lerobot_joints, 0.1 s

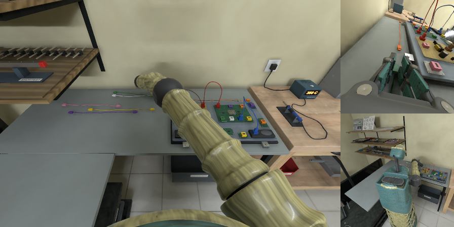R joints 93 -12 0 30 -53 -102 -52, 950 -215 890, -27 -86 -42, -95 30 0, 17. Torso joints 638. Base. Head -12 42. Camera 132 -18 1493, 72 -16 -67, -21 -98 0
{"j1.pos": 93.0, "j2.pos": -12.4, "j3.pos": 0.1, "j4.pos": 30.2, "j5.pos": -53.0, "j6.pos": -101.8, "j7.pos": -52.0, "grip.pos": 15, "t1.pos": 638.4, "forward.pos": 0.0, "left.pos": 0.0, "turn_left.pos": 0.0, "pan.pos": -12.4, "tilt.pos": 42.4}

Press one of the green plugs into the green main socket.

{"j1.pos": 92.9, "j2.pos": -12.4, "j3.pos": 0.1, "j4.pos": 30.1, "j5.pos": -53.0, "j6.pos": -101.8, "j7.pos": -52.0, "grip.pos": 0, "t1.pos": 638.4, "forward.pos": 0.1, "left.pos": 0.0, "turn_left.pos": 0.0, "pan.pos": -12.4, "tilt.pos": 42.4}
